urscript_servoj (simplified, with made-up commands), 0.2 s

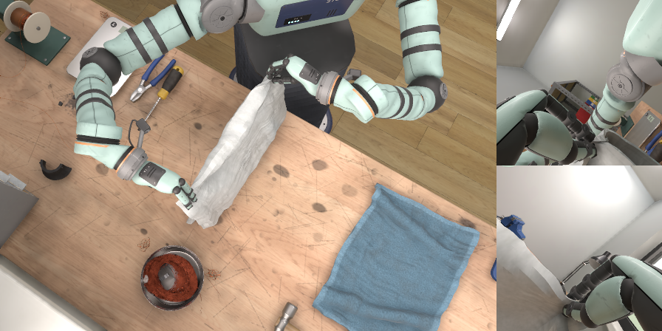R joints 31 81 17 94 137 -71 -14, 548 -382 265, 43 36 -83, 58 59 56, 0, tips 13 31 105, 19 41 105, 2 38 105. L joints 83 14 -33 99 139 -76 -22, 321 -158 266, -36 -59 -73, 53 51 -68, 0, tips 10 -26 106, 19 -36 103, 7 -40 106. Torso joints 154. Camera 732 -307 1040, -28 6 -96, 23 97 0
right: servoj([0.5468, 1.4105, 0.2932, 1.6459, 2.3926, -1.2319, -0.2515])
right: rq_move(255)
right: set_thumb([0.013, 0.031, 0.105])
right: set_index([0.019, 0.041, 0.105])
right: set_middle([0.002, 0.038, 0.105])
left: servoj([1.4471, 0.2436, -0.5770, 1.7296, 2.4337, -1.3344, -0.3813])
left: rq_move(255)
left: set_thumb([0.010, -0.026, 0.106])
left: set_index([0.019, -0.036, 0.103])
left: set_middle([0.007, -0.040, 0.106])
set_torso([0.154])

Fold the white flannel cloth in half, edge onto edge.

right: servoj([0.4665, 1.4233, 0.3981, 1.6323, 2.4525, -1.2938, -0.2545])
right: set_thumb([0.015, 0.051, 0.096])
right: set_index([0.016, 0.028, 0.099])
right: set_middle([0.004, 0.032, 0.101])
left: servoj([1.4776, 0.2038, -0.5964, 1.7413, 2.3730, -1.2776, -0.3520])
left: set_thumb([0.015, -0.051, 0.096])
left: set_index([0.016, -0.029, 0.099])
left: set_middle([0.004, -0.031, 0.102])
